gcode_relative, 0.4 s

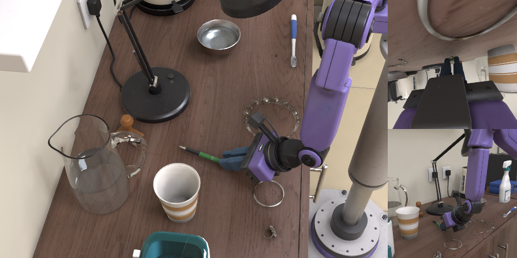R 383 254 27, 75 -22 -62, 28 96 1, 11. Camera 317 865 980, 13 -58 -80, -99 -15 -5

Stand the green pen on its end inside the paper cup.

G91 G1 X3.7 Y6.1 Z73.4 A12.4 B-1.7 C-3.5 S0.1
